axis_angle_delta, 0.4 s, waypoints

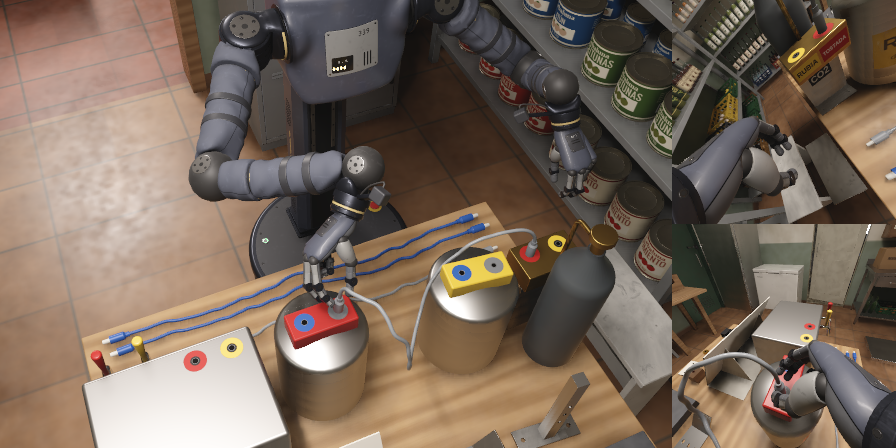R 667 -256 1102, 61 2 -79, 4 -100 0, 23, tips 15 28 124, 24 66 126, 6 66 125, -10 40 66, -21 39 60. L 507 341 958, 0 3 -100, -100 -1 0, 28, tips 15 -25 124, 24 -68 125, 6 -68 126, -10 -40 66, -22 -39 59. Base. Camera 1265 -515 2165, -56 23 -80, 38 93 1

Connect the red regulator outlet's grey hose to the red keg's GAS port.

right position: -0.4 0.0 -0.3; rotation: 0.00 -0.73 0.69 0.2; gripper: 1.2; thumb: 0.0 0.5 0.0; index: 0.0 -0.7 0.0; middle: 0.0 -0.4 0.0; ring: 0.0 0.1 -0.1; little: 0.0 0.1 -0.1
left position: -0.1 0.0 0.0; gripper: 2.8; thumb: 0.0 0.0 0.0; index: 0.0 0.0 0.0; middle: 0.0 0.0 0.0; ring: 0.0 0.0 0.1; little: 0.0 -0.1 0.0
base: 0.0 0.0 0.0
